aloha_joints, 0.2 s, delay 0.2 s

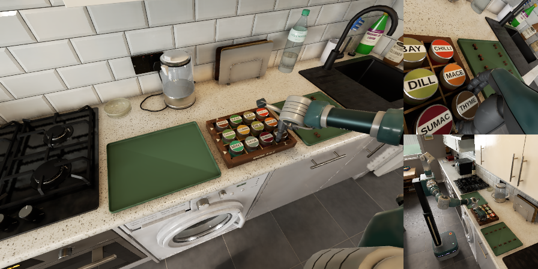R joints 99 83 -122 104 -136 64 -88, 475 -490 965, -2 -2 -100, 60 -80 0, 57, tips 16 9 124, 24 82 126, 6 80 126, -10 42 57, -22 41 51. Torso joints 789. Base. Head -20 49. Camera 126 -33 1508, 62 -22 -75, -34 -94 0
[1.726, 1.441, -2.131, 1.818, -2.373, 1.124, -1.535, 0.59, 0.016, 0.009, 0.124, 0.024, 0.082, 0.126, 0.006, 0.080, 0.126, -0.010, 0.042, 0.057, -0.022, 0.041, 0.051, 0.789, 0.000, 0.000, 0.000, -0.350, 0.848]

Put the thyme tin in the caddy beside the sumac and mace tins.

[1.738, 1.450, -2.121, 1.829, -2.364, 1.142, -1.551, 0.65, 0.015, 0.009, 0.124, 0.024, 0.085, 0.126, 0.006, 0.085, 0.126, -0.010, 0.040, 0.062, -0.021, 0.039, 0.056, 0.789, 0.000, 0.000, 0.000, -0.350, 0.848]
